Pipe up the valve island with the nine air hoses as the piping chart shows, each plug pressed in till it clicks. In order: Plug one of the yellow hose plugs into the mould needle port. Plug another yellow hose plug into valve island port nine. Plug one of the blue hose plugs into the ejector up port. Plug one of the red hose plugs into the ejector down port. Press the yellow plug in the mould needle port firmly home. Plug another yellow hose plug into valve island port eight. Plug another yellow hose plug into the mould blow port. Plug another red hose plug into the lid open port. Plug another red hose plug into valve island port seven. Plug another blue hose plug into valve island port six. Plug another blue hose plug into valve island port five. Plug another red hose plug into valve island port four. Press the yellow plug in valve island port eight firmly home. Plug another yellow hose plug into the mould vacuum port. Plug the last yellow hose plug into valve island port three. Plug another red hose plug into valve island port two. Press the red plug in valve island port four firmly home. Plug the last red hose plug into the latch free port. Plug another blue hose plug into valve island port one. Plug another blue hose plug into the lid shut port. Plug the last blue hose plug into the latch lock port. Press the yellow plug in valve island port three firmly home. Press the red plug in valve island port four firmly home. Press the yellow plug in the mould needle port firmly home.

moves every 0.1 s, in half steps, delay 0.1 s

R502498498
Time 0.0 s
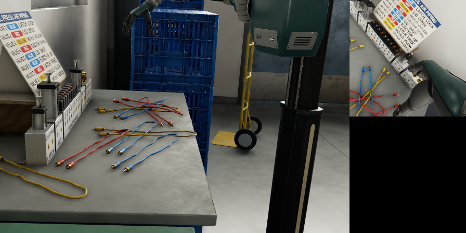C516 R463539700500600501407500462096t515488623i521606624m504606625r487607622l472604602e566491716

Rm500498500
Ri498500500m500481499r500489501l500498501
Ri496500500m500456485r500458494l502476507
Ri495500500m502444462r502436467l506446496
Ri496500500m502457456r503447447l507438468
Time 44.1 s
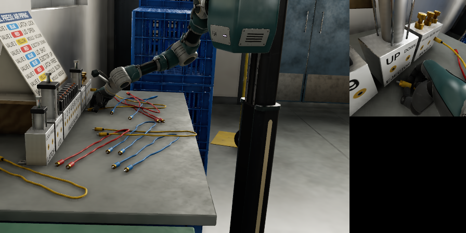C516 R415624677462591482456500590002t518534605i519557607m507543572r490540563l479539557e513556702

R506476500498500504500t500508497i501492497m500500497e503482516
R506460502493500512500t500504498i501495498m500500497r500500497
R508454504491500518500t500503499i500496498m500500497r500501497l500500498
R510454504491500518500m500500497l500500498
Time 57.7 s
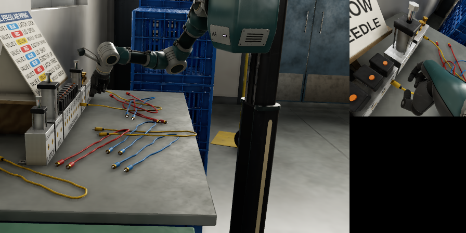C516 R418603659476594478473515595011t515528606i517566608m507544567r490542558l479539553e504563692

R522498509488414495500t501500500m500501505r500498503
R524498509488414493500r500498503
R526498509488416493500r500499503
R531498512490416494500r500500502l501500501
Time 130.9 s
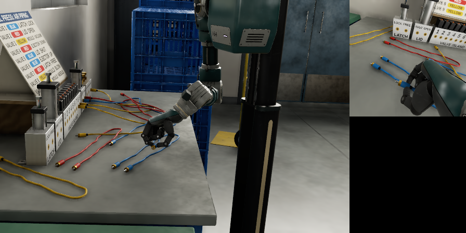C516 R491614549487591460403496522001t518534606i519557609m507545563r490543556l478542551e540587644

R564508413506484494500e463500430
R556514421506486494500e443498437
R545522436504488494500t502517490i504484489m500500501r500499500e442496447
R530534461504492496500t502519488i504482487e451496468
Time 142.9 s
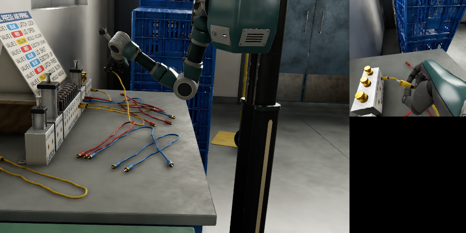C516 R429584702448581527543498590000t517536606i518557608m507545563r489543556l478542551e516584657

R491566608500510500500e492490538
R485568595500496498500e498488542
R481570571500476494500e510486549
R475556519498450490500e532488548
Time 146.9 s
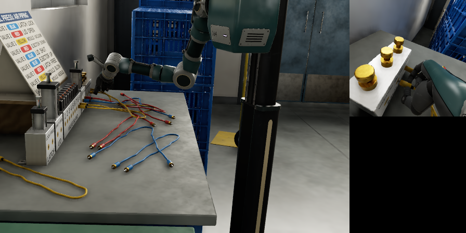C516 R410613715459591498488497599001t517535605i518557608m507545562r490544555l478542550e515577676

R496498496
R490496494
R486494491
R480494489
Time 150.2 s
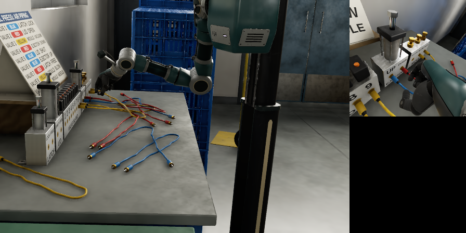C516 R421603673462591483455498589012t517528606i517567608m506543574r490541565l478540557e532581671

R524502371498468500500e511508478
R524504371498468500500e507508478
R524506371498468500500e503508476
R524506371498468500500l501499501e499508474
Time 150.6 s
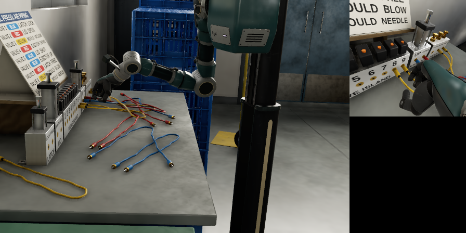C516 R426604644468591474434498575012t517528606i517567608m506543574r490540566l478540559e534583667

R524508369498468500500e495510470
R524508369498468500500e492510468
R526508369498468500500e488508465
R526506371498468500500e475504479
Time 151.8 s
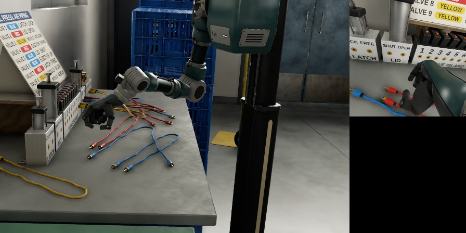C516 R439612576488591460404500528012t517528606i517567608m506543574r490540566l479539560e521586652

hold
hold
R502500500
R502500500
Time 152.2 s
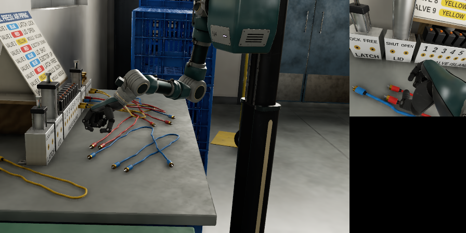C516 R439613575489590459404500527012t517528606i517567608m506543574r490540566l479539560e521586652

hold
R502500500
R502500500
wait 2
R499510486499496488500i500499500
R497518474495492476500
R496526468493490470500e449492486
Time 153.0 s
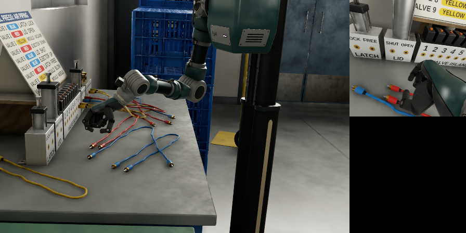C516 R439613575489590459404500527012t517528606i517567608m506543574r490540566l479539560e520586651

R497528472493492474500e454490490
R499530482497496484500e472494493
R500526490
R496518498
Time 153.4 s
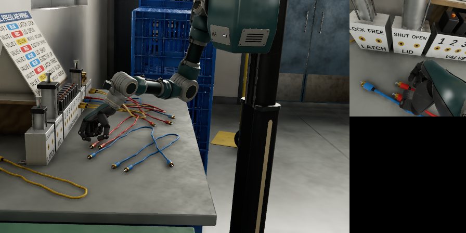C516 R438620569509589455404520521012t517528606i517566608m506543574r490540566l479539560e512585649

R490510502500500500500
R486504501
R486504503
R486504503
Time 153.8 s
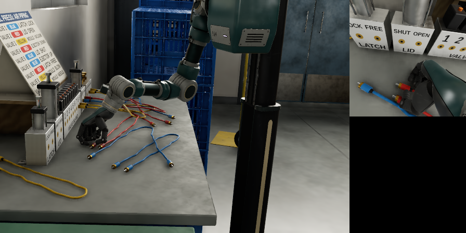C516 R437623569510589455404521520012t517528606i517566608m506543574r490540566l479539560e511585648

R486506503
R494506500
hold
hold
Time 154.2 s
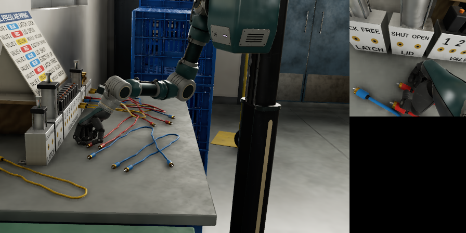C516 R434623570509589455404520520011t517528606i518564607m506543574r490540566l479539560e510584648

Ri499502501
hold
Rt500505500i500496501
hold
hold
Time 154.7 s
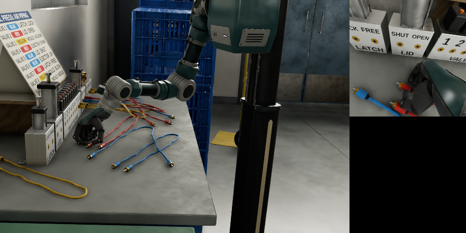C516 R434623570509589455404520521011t517528606i518564607m506543574r490540566l479539560e510584648

R506506498t500498500i500495500
Ri500495500
hold
Ri500495500
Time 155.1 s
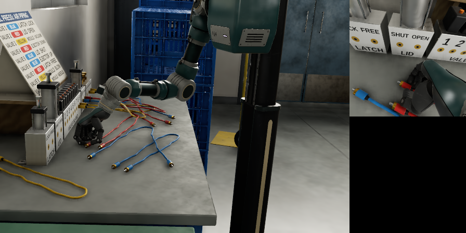C516 R433623570509589455404520521006t517530606i518558608m506543574r490540566l479539560e510584648

Ri500495500
hold
Rt500502499i500499499
Rt501507498i501496497m500500498r500501498l500501498
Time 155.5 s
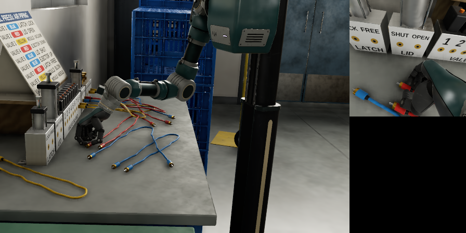C516 R433623570509589455404520521005t517529607i519554608m506543574r490540566l479539560e510584648

Rt501510496i501493495m500500497r500500497l501500497
Rt501510496i502492495m500500497
Ri502491494m500500497r500500497l501500497
Rm500500497r500500497
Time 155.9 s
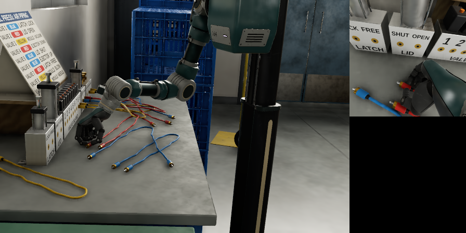C516 R434623570509589455404520520003t518532607i519555608m506543572r490540564l479539558e510584648

Rm500500497l500500498
Rm500500497r500500497l500500498
R504504500
R504498500m500500497r500501497l500501498
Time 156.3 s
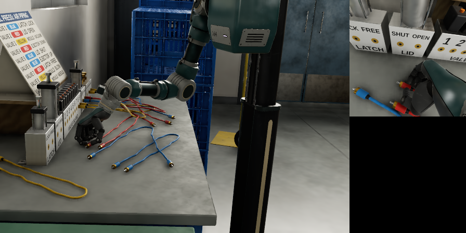C516 R434623570509589455404520520002t518532607i519556608m506543568r490540561l479539555e510584648

R504490500
R504476502496500500500m500500497r500501498l500501498
R504462506490502502500t500503497i501492496m500501498r500501498
R506456508488502503500t500501498i501495497m500501498
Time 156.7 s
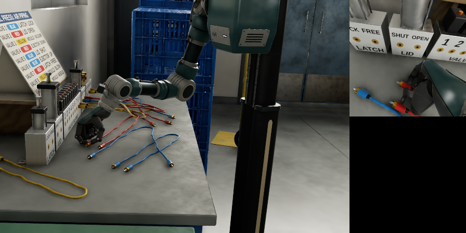C516 R434621570510588454404521520002t518533607i519556608m506543565r490541558l479540553e510584648

R506456508486504503500i501494497m500501499r499501499l500501499
R504466504m500501499r499501499
R502482502r499502499
R502494498498500500500
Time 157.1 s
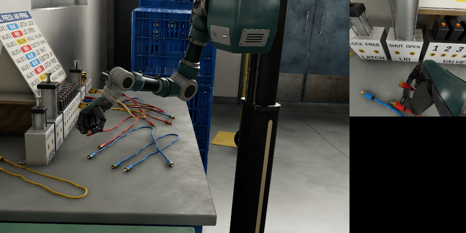C516 R434614571507584447404521521003t518532607i518556608m506544563r490541557l478541551e512584651

hold
hold
R503498484502518504500t500503498i502493496m500500501r500500501e503504480
R504496466504538506500t500507495i502489493l501500501e500504460
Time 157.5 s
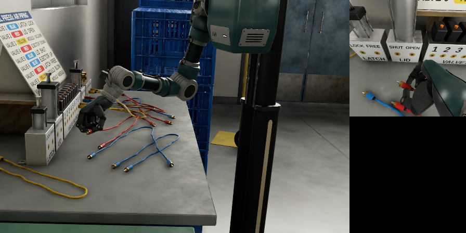C516 R434612571507584446404521521003t518532607i519556608m506545563r490543556l478542551e512584651

R505494444504558510500t500512493i503485490e491502434
R503490436506570510500t501515491i502482487e476496417
R501488446510578510500t502517489i502480485r500500499e454486408
R491484470514582509500t503520487i504478482m500500499l500500499e447476401
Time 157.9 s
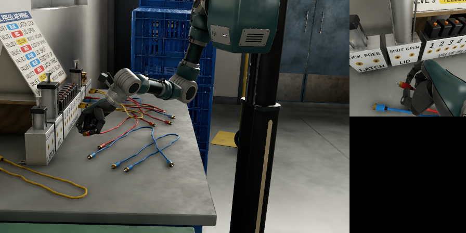C516 R434612563484585449416516552003t517533607i520556609m506545563r490543557l479542552e510585640

R479484515518584503500t503522485i505476479e456474408
R472484549520582495500t504524482i507474476e458470422
R469486563518574491500e443464445
R469490557517564489500e436460461
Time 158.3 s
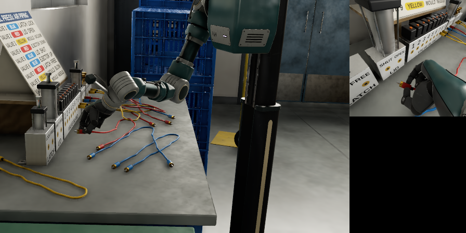C516 R429609564460588475457506590002t517534607i519556609m506545563r490543556l478542551e501580623

R470510541510544490500e445466475
R473528523506526494500t503522484i507474478e465476482
R486526509t503519486i506476480r500501499
Rt502515489i505479484m500501499r500501498l500501499
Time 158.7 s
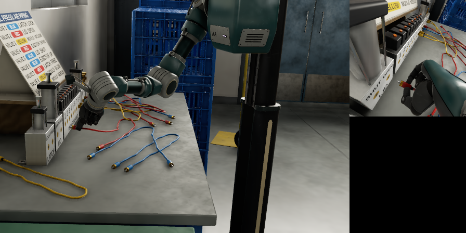C516 R422611574460592495489500599002t517534607i518557609m506545563r490543556l478542551e491574618

R502498498500500500500t501511492i504483487m500501498
R502498500t501508494i504485489m500500499
Rr500500501
Rm500499501r500500501l500500501
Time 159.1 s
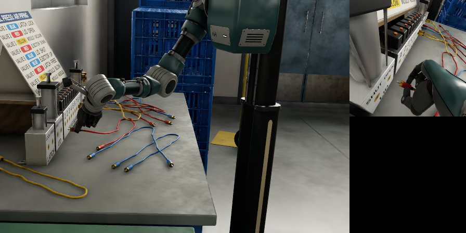C516 R422612574461592496490500600002t517534607i518556609m506546561r490543555l478543550e491573617

hold
hold
hold
R492500498500504494500
R482502497500506490500e473476483
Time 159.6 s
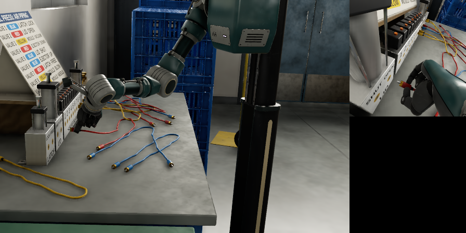C516 R422612574461592496490500600002t518534607i518556609m506545562r490543556l477543551e491573617

R478500495500506490500e465472484
R480500497500504492500e470476491
R484498499e476482495
R488496499e480484499
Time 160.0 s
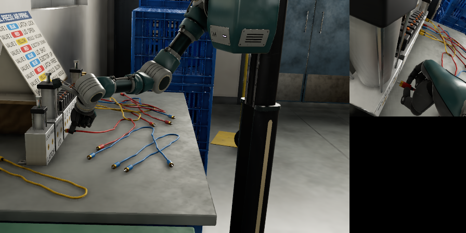C516 R418613574466594498494500600002t518534607i518556609m506545562r490543556l477543551e486569615

R492498498e484486499
R490496496e484488497
Rt501512492i504483487m500500501l501499500e488490497
Rt501515491i505480485
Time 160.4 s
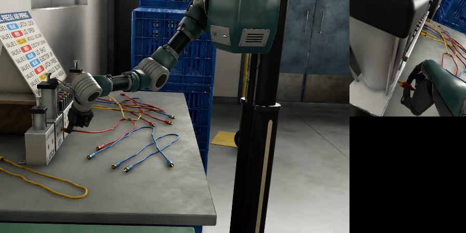C516 R416613574467595498494500600002t518534606i518556609m506545562r490543556l477543551e482567615

Rt502517489i506478482
Rt502520487i506476480
Rt503522485i507474477
R492496498t503523484i507474476
R488494495
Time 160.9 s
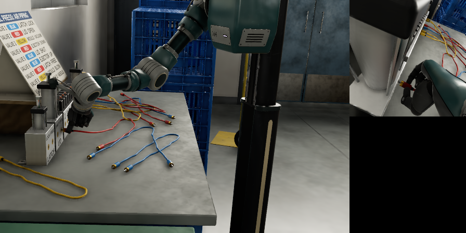C516 R416613574467595498494500600002t517534606i518556609m506545563r490543556l478542551e482566615

R482494495
R480494493
R478492493
R476492493t505523483i507473477
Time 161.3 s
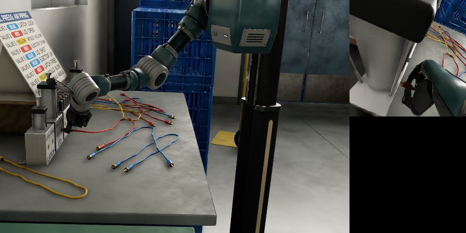C516 R414613574468595498495500600001t516535606i518557609m506545563r490543556l478542551e481565614

R482494493
hold
R490494496
R498496498
